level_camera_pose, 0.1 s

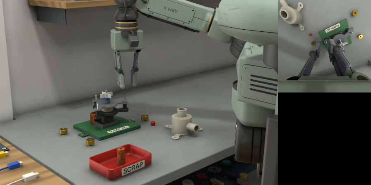R -38 299 1201, -1 100 1, -96 -1 -27, 24. Camera 444, 0 27 96, 100 1 0
R491575550499600501404499473024

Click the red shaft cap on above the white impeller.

R499580552500600500412500453024
